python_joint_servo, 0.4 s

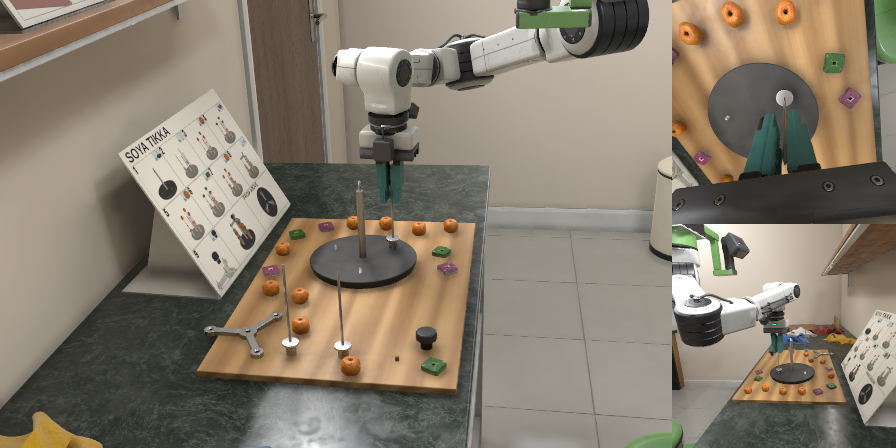R joints 56 69 -88 122 -107 103 162, 672 34 957, 0 0 -100, -99 14 0, 12. Torso joints 451. Base. Camera 475 1347 1494, 20 -89 -41, -98 -20 -6
arm.servo_j([0.982, 1.202, -1.536, 2.130, -1.870, 1.793, 2.819])
arm.gripper.move(0.012)
torso.move(0.451)
base.move(0.000, 0.000, 0.000)

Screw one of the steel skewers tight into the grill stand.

arm.servo_j([0.968, 1.347, -1.633, 2.126, -1.799, 1.640, 2.014])
